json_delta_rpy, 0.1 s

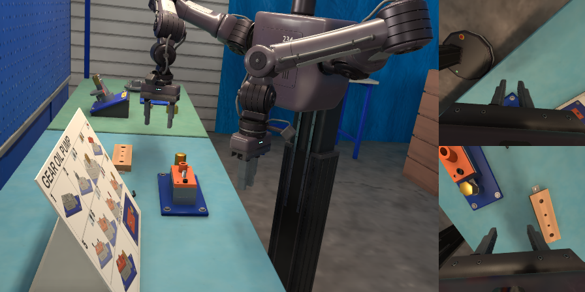R 405 -204 995, 0 0 -100, 67 -74 0, 60. L 421 218 962, 0 0 -100, 97 26 0, 22. Base. Camera 1094 874 1343, -63 -72 -30, -77 63 11

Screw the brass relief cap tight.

{"done": true}
